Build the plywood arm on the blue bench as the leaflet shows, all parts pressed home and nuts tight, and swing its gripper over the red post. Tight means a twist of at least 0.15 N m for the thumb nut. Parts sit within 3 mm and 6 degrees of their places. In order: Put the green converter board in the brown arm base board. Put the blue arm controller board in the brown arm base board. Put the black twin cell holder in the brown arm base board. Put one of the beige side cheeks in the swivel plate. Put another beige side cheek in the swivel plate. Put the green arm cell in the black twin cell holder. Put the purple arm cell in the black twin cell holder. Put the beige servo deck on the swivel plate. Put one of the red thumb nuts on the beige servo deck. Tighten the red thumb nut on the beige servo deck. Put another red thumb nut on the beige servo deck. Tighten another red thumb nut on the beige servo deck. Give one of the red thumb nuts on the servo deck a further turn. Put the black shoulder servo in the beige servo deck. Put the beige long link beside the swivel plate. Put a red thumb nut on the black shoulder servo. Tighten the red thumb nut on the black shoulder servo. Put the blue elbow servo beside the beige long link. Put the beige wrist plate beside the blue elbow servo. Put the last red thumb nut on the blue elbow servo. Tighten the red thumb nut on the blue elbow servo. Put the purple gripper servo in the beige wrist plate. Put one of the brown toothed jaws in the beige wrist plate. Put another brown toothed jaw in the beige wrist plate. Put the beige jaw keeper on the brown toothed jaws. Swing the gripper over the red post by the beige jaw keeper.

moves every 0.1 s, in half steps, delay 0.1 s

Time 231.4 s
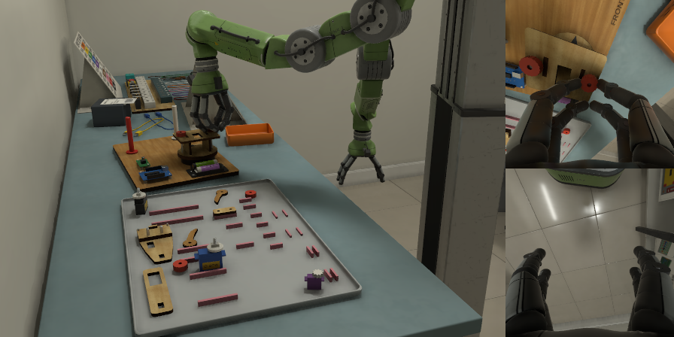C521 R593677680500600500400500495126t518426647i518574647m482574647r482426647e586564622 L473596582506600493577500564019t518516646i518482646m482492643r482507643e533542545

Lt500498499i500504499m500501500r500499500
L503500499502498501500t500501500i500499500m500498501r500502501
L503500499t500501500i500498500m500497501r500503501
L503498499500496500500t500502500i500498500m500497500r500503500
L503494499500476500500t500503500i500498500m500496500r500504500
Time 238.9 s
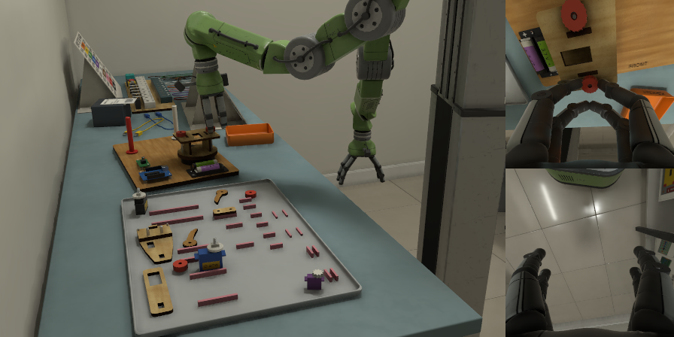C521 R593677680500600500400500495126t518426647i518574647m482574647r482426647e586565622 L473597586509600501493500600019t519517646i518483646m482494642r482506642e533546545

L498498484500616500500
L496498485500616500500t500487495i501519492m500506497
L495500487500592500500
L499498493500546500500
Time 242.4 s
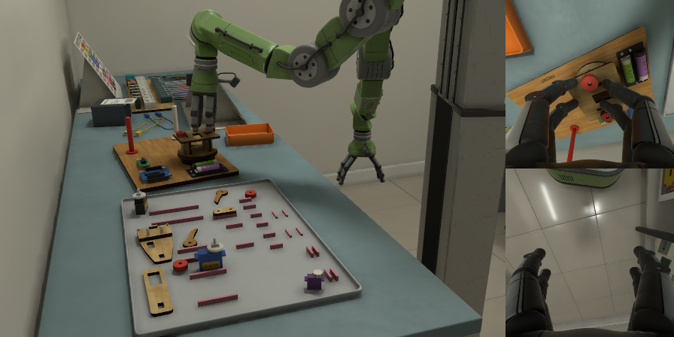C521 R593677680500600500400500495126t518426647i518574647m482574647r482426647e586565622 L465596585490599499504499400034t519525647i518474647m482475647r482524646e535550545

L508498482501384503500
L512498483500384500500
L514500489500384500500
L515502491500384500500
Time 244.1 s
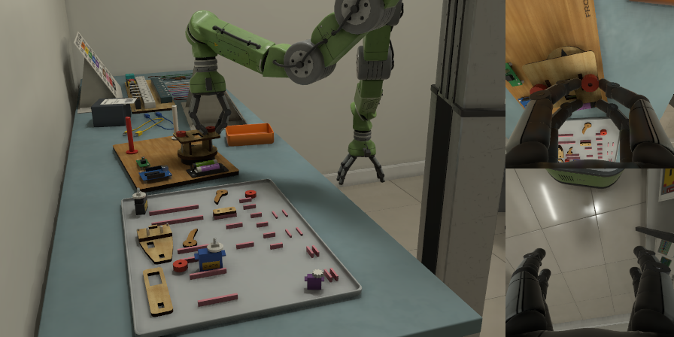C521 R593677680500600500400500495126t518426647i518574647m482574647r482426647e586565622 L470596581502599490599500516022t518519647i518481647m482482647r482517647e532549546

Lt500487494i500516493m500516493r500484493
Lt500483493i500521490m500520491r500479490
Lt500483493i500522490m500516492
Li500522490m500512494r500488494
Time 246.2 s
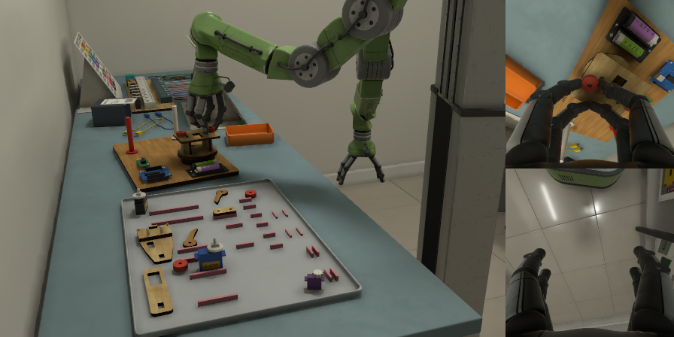C521 R593677680500600500400500495126t518426647i518574647m482574647r482426647e586565622 L466597589492599506430499429018t519517646i518483646m482494643r482506643e535550544

Re500500500 L509498500501546498500
hold
hold
hold
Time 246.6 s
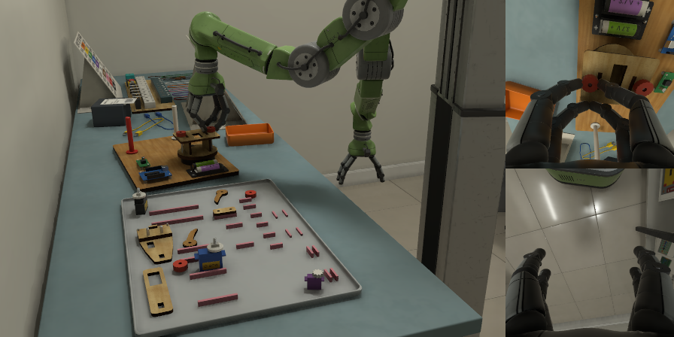C521 R593677680500600500400500495126t518426647i518574647m482574647r482426647e586565622 L467597589495600509411499454018t519517646i518483646m482494643r482506643e535550544

hold
L505498498500522500500
L510498498500548500500
L512498499500566500500
L512498497500572500500
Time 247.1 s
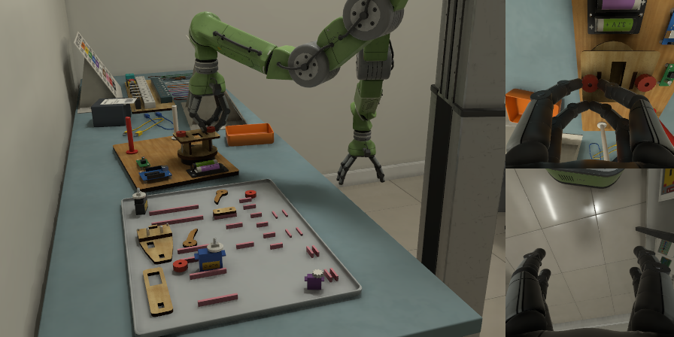C521 R593677680500600500400500495126t518426647i518574647m482574647r482426647e586565622 L468597590496600509405499470018t519517646i518483646m482494643r482506643e535550543

L511498496500550500500
hold
hold
Lt500487495i500517493m500507496r500492496
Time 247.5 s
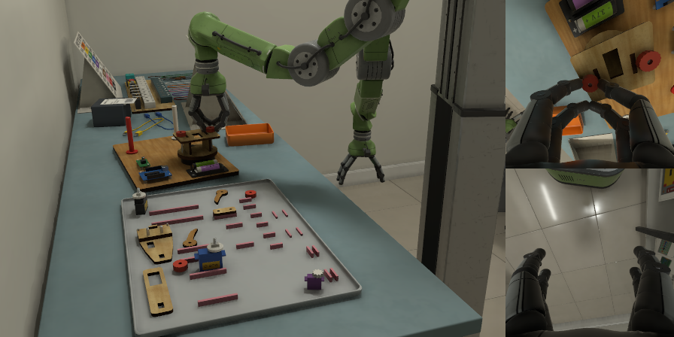C521 R593678680500600500400500495126t518426647i518574647m482574647r482426647e586565622 L470597590499599510400499505018t519517646i518483646m482494643r482506643e535549543

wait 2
Re500498500 L506498496500522500500e495504502
L509498495500548500500
L511498494498568499500t500486495i500518493m500508497r500491496
L513498490498582499500
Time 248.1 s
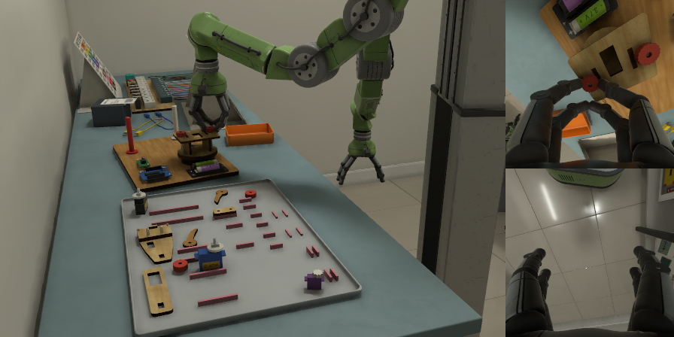C521 R593678680500600500400500495126t518426647i518574647m482574647r482426647e586564622 L470597590501599510402499522018t519517646i518483646m482494642r482505642e534550543

L512498488500590500500
L510498487500584500500r500492496
L507498490500554500500t500487495i500517493m500507497r500493497
Lt500488495i500516493m500506497r500494497
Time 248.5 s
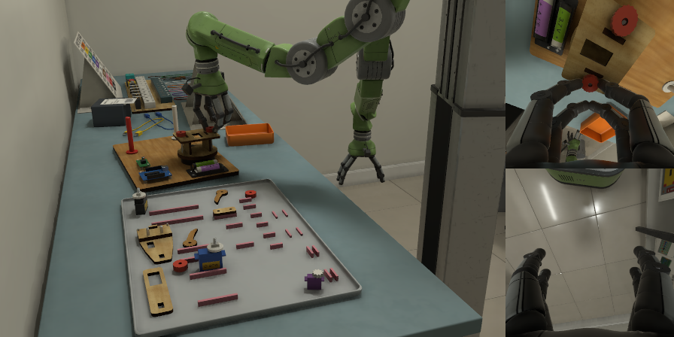C521 R593678680500600500400500495126t518426647i518574647m482574647r482426647e586564622 L473597588506600507432499574018t519517647i518483646m482494643r482505643e534548544

Li500515494r500495497
Lt499489496m500505498r500495498
hold
hold
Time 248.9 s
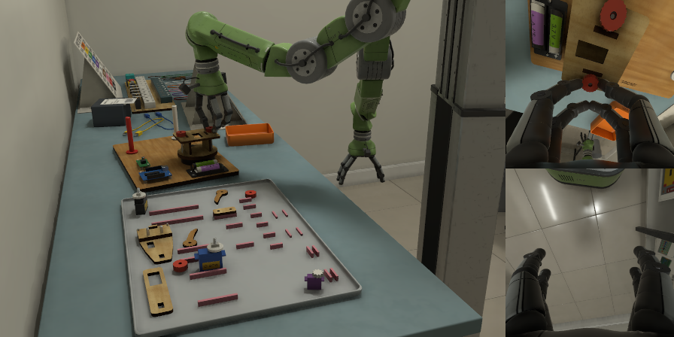C521 R593678680500600500400500495126t518426647i518574647m482574647r482426647e586564622 L473597588507600507439499580019t519518647i518483646m482494643r482506643e533548544

L502498495498522499500
L504498491498548499500
L506500487500570500500
L505500485500582500500i501514495r500495498
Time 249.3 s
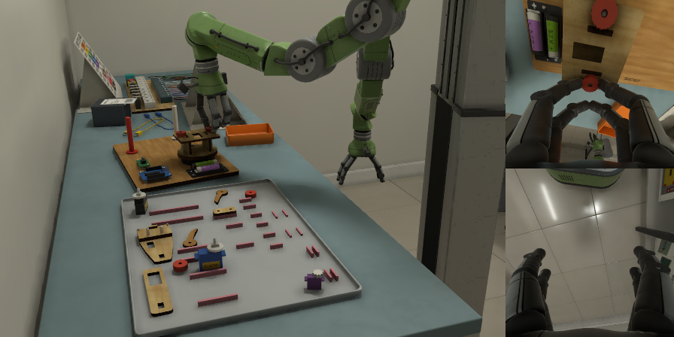C521 R593677680500600500400500495126t518426647i518574647m482574647r482426647e586564622 L473597588508600505453500589019t518518647i518483646m482493643r482506643e533547544

Re500498500 L503500484500588500500e496494505
L502500486500586500500e496492505
Re499500502 L500500489498556499500e497494503
hold
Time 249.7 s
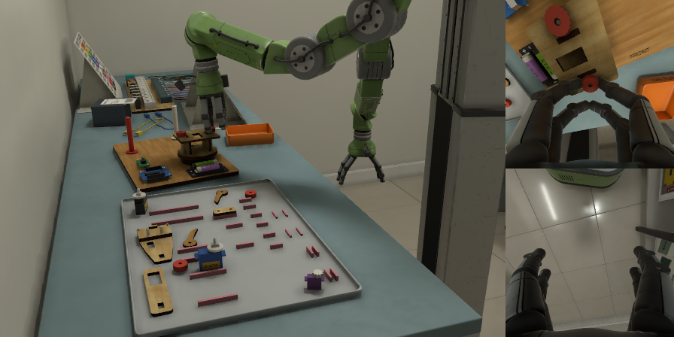C521 R593677680500600500400500495126t518426647i518574647m482574647r482426647e586564622 L474597585509600500513499599019t519518647i518483646m482493643r482506643e533545545

hold
L503500497500500500500t500489496i501513495m500504498r500496498
hold
hold
L502500495500522500500
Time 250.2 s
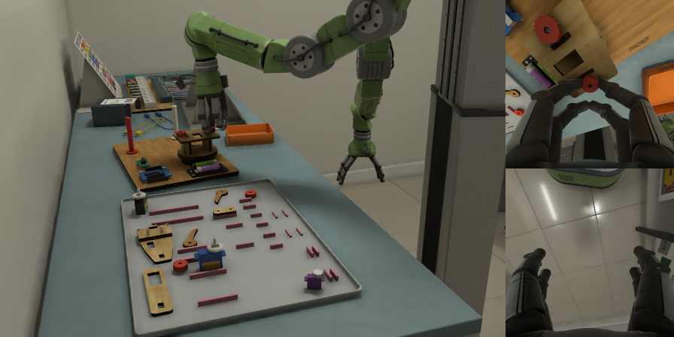C521 R593677680500600500400500495126t518426647i518574647m482574647r482426647e586564622 L474597585509600498522500598019t519518647i518483646m482493643r482506643e532545545

L500500491500548500500
L499500488500568500500
L497500488500574500500
L498498490500550500500
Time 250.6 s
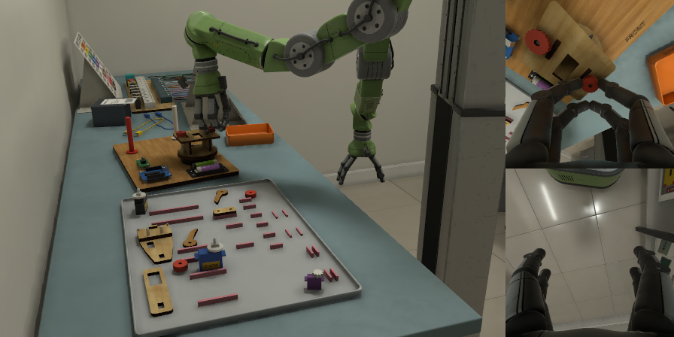C521 R593678680500600500400500495126t518426647i518574647m482574647r482426647e586564622 L473597583508600496550500587018t520517646i518483646m482493643r482506643e533544545

Lt498490496i501513495
Li501513495
Li502513495
Li502513495
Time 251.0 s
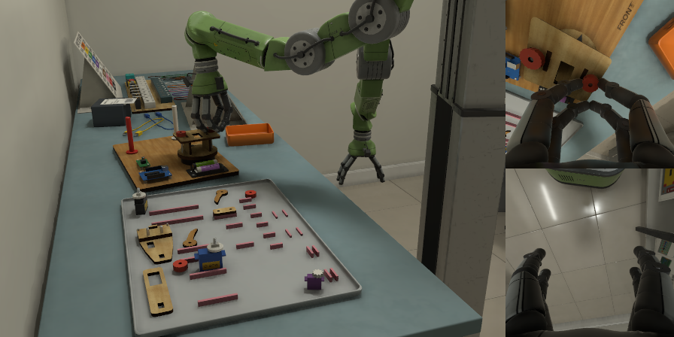C521 R593678680500600500400500495126t518426647i518574647m482574647r482426647e586564622 L473597582507600494567500574018t519517646i518483646m482493643r482506643e533543545

Lt499489496i502513495r500495498
Li502514495m500505498
Li502514495
Lt499492497i501510496m500504498r500496498
Lt500497499i501504499m500501499r500499499
L503500497502498501500t500501500i500499500m500499500r500501500
Lt500501500i500499500m500499500r500501500
L503498499500496500500t500502500i500498500m500498500r500502500
L504494502498476499500t500502500i500497500m500497500r500503500
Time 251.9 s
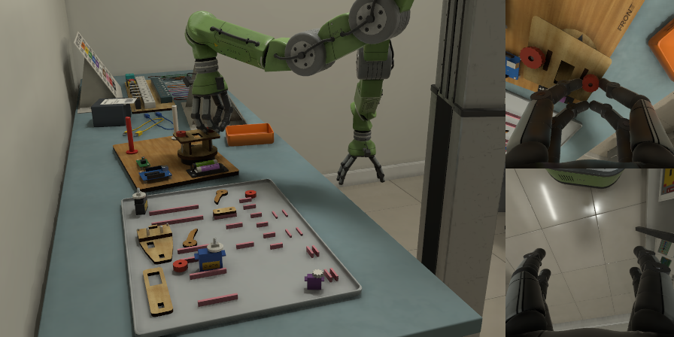C521 R593677680500600500400500495126t518426647i518574647m482574647r482426647e586564622 L473597582507600495566499575021t519519647i518482646m482492643r482507643e533544545

L504492506498450499500t500505500i500494500m500491501r500509501
L506492511500420500500t499505499i500494500m500487502r500513502
L508496512500398500500t499503500m500488503r500513503
L505498513500388500500m500491502r500510502
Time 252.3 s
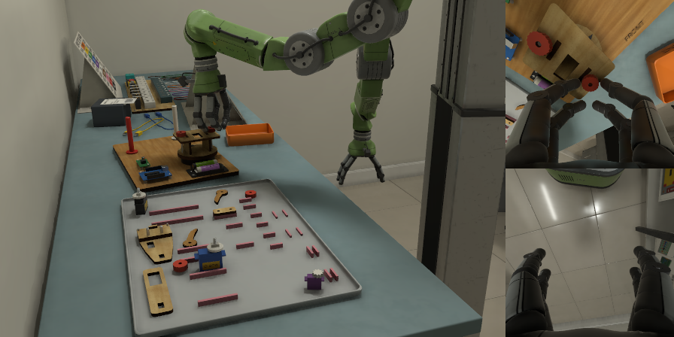C521 R593677680500600500400500495126t518426647i518574647m482574647r482426647e586564622 L473596584509600497537500593031t519524647i518477646m482485644r482514644e532544545

L501498513502384501500m500495502r500506502
L497498512502384501500m500497501
L493500510500384500500
L491498511500384500500r500501500
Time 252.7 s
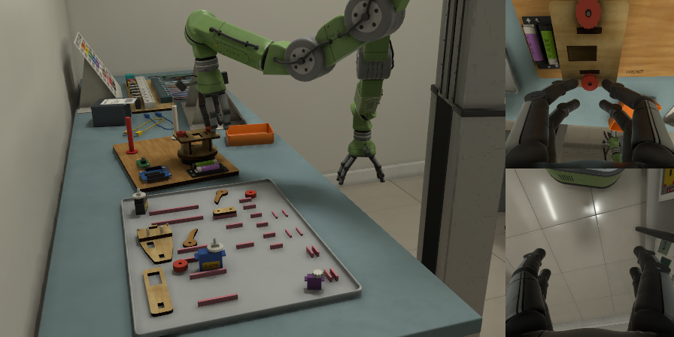C521 R593677680500600500400500495126t518426647i518574647m482574647r482426647e586564622 L473596587508600505456499590034t518525647i518475646m482476646r482524646e533547544

L490498509500384500500m500499500
L489500506500384500500
L487498501500384500500
L486498498499384502500
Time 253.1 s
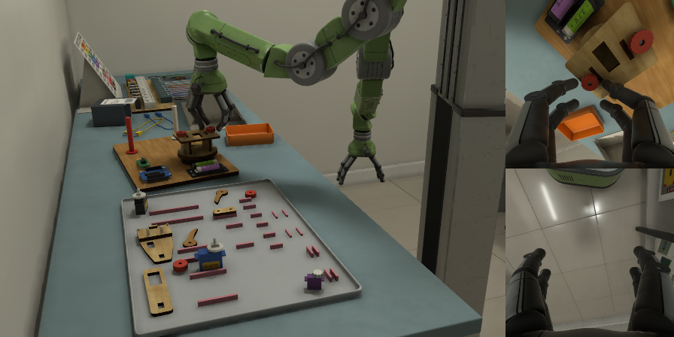C521 R593677680500600500400500495126t518426647i518574647m482574647r482426647e586564622 L471596590502600509403500526034t518525647i518475646m482475646r482525647e533549544

L485498493501384503500
L488500492502384501500
L490498489500384500500
L490500487500384500500
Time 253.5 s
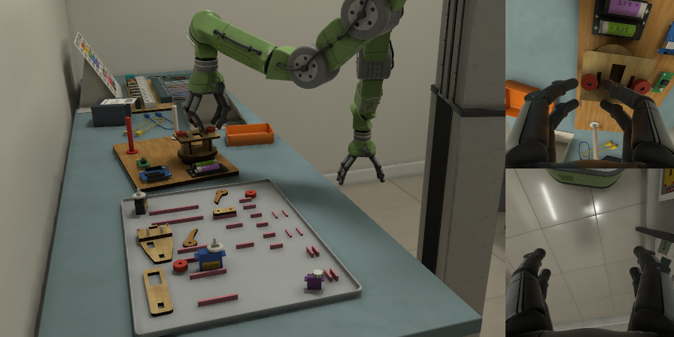C521 R593677680500600500400500495126t518426647i518574647m482574647r482426647e586564622 L467596589494599508417499444034t518525647i518475646m482475646r482525647e534551544

L494502484500384500500
L497504483500384500500
L501502483499390502500
L503500488499430502500
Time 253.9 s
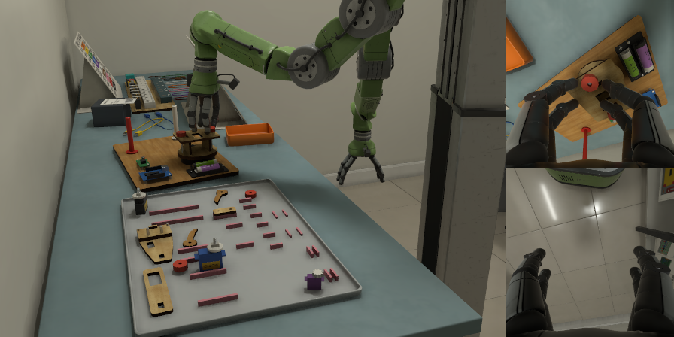C521 R593677680500600500400500495126t518426647i518574647m482574647r482426647e586564622 L465596586490600501487499401034t518525647i518475646m482475646r482525647e534551545

L502500495500474500500
hold
hold
hold
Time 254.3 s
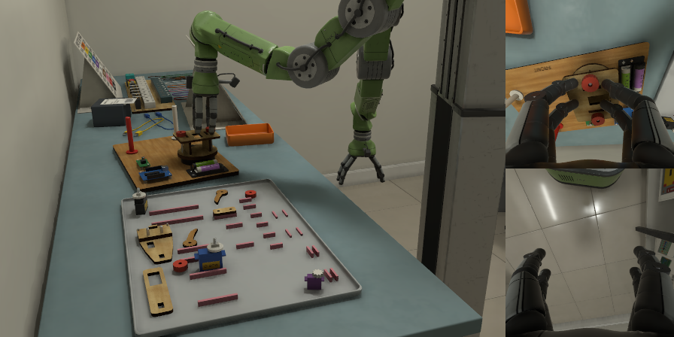C521 R593677680500600500400500495126t518426647i518574647m482574647r482426647e586564622 L465597585490599497518499402034t518525647i518475646m482475646r482525647e534551545

Lt500495500i500505500m500505500r500495500
Li500510500m500510500r500490500
Lt500495500m500506500r500495500
Lt500495500i500504500m500505500r500495500
Lt500498499i500502499m500502499r500497499
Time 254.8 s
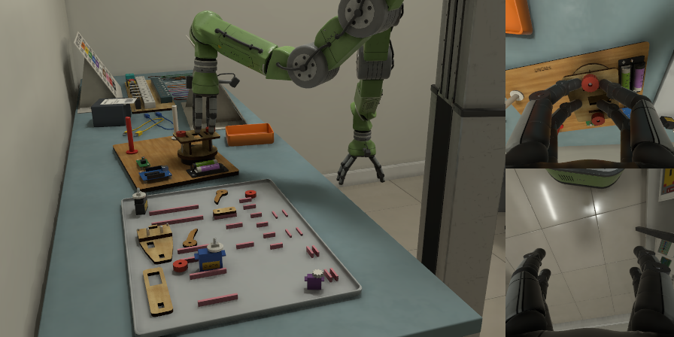C521 R593677680500600500400500495126t518426647i518574647m482574647r482426647e586564622 L465597585490599497518499402022t518520647i518482646m482482647r482518647e534551545

Lt500490496i500514495m500514495r500485495
Lt500482492i500525488m500524488r500475488
Lt500479490i500531484m500528485r500473485
Lt500480491i500529485m500518490r500482490
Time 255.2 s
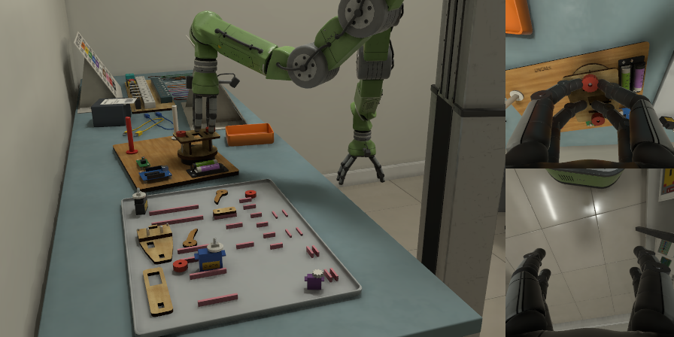C521 R593677680500600500400500495126t518426647i518574647m482574647r482426647e586564622 L465597585490599497518499402018t518517646i518483646m482493642r482506642e534551545

Li500529486m500517492r500484492
Lt500481492i500528487m500516493
Li500527488m500515493r500485493
L503498499500512500500t500482493i500526488m500514493r500486493
L501498503500534500500t500483493i500524489m500513493r500487493
L502498505500556500500t500484494i500523490m500511495r500488495
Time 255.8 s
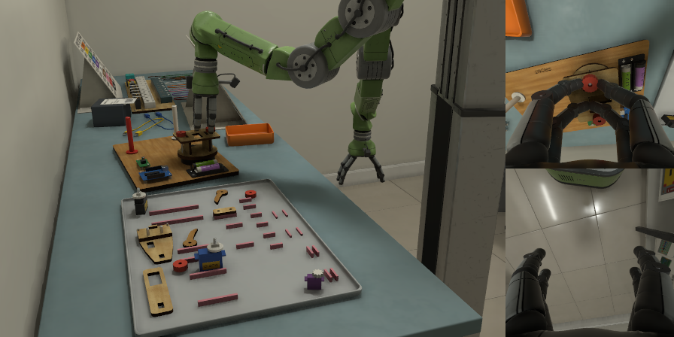C521 R593677680500600500400500495126t518426647i518574647m482574647r482426647e586564622 L465597585490599498512499401017t519517646i518484646m482495642r482505642e534551545

L503498508500570500500t499485494i500522491m500510495r500490495
L505498509500578500500t499486495i500521492m500509496r500491496
L507498508500580500500t499487495i500519492m500507497r500492496
L506498505502562501500t499488496i500518493r500493497
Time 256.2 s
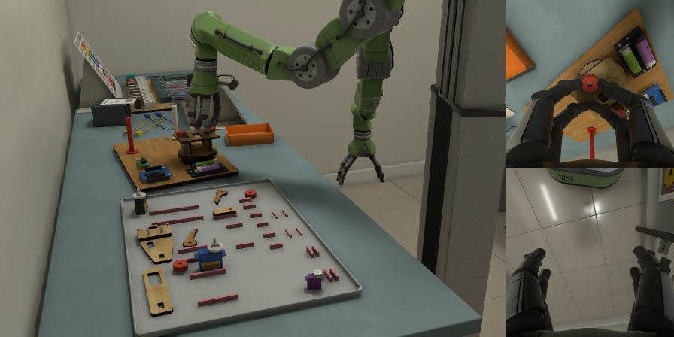C521 R593677680500600500400500495126t518426647i518574647m482574647r482426647e586564622 L465597587490599503462499408018t519517646i518483646m482494643r482506643e535551545

L504500502502532501500i500517493m500505497r500494497
L503500499500510500500t499489496i501516494m500504498r500495498
Lt499490496i501515494r500496498
L498498499i501514495m500503499r500497499
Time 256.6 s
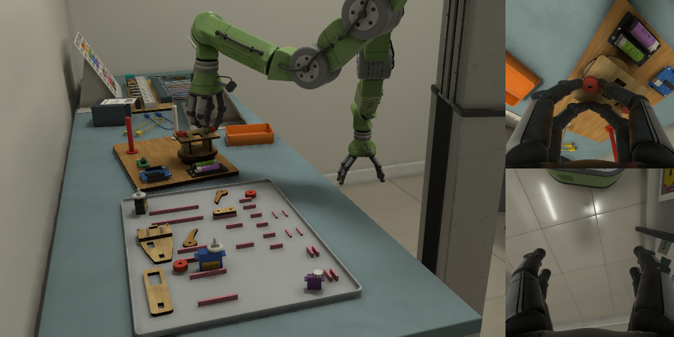C521 R593677680500600500400500495126t518426647i518574647m482574647r482426647e586564622 L466597588491599505443499418018t519517647i518483646m482494643r482506643e535551544

Lt499491497i501514495
Li501514495r500497499
hold
Li501514495m500503499r500497499
L500500500500512500500i501513495m500502499r500498499
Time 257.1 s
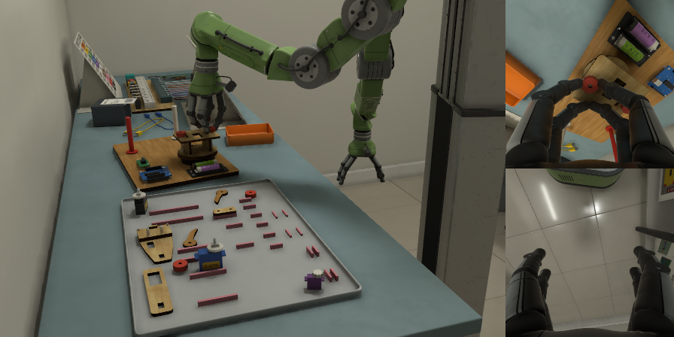C521 R593677680500600500400500495126t518426647i518574647m482574647r482426647e586564622 L466597588491600505443499418019t519518647i518483647m482493643r482506643e535551544

L501500503500534500500t499492497i502513495
L504498506502556501500i502513495
L506498507502574501500i502513495
L506498505500564500500t499491497i502513495
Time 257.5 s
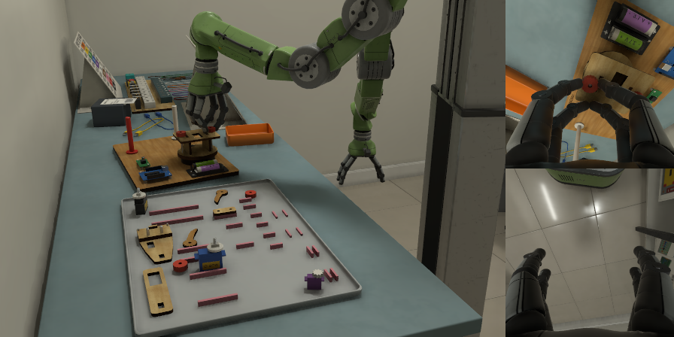C521 R593677680500600500400500495126t518426647i518574647m482574647r482426647e586564622 L467597589493599507421499438018t519518647i518483646m482493643r482506643e535551544

L504498500500534500500t499494498i502510496m500499500r500501500
L503498497t499495498i502508497m500498501r500502501
Lt499494498i502510496m500499500r500501500
Lt499492497i502513495m500503499r500497499
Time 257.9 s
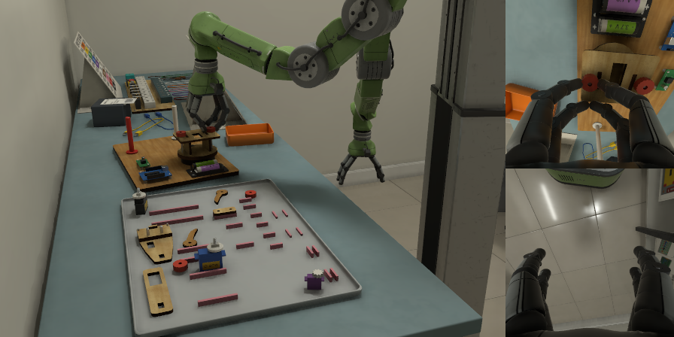C521 R593678680500600500400500495126t518426647i518574647m482574647r482426647e586564622 L468597590495600509410499457019t519517646i518483646m482492643r482508644e534550544

Lt500490496i502516494m500506497r500494497
Lt500489496i502518493m500508497r500493497
Li502518493
Li502518493m500506498
L503498497500512500500i502517494
L507498499500536500500i502516494m500505498
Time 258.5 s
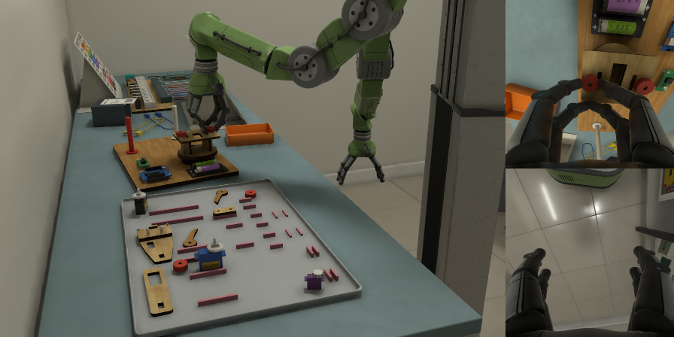C521 R593677680500600500400500495126t518426647i518574647m482574647r482426647e586564622 L468597590495600509410499457018t519517646i518483646m482494643r482506643e534550544

L512498499500566500500t499490496i502516494r500495498
L514498498500594500500i502516494m500504498
L514498498500586500500i502516494r500496498
L508500501500548500500t499491497i503516494
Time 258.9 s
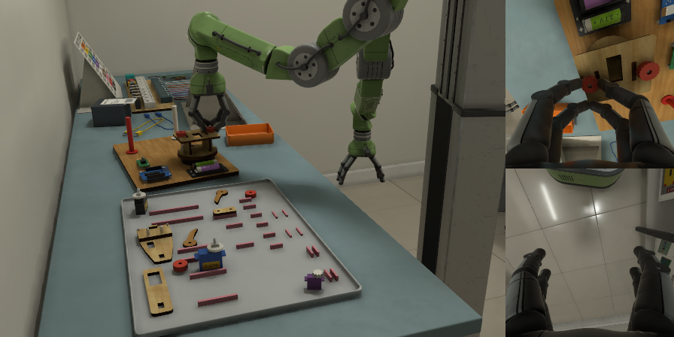C521 R593677680500600500400500495126t518426647i518574647m482574647r482426647e586564622 L469597589499600509400499499018t519517646i518483647m482494643r482506643e534550543

Li503515494m500503498
Li503515494
Li503515494
Li503515494
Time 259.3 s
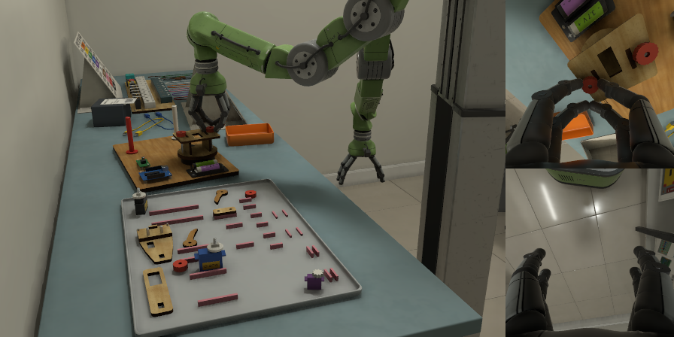C521 R593677680500600500400500495126t518426647i518574647m482574647r482426647e586564622 L470597589501600509402499520018t519517646i518483646m482494643r482506643e534549544

Lt499490496i503515494m500504498
Li503516494m500505498r500495498
Li503516494
Lt500495498i502508497m500502499r500498499
L503498499499498502500t501500500i500501500m500499500r500501500
Lt500501500i500499500
Lt500502500i500498500m500498500r500502500
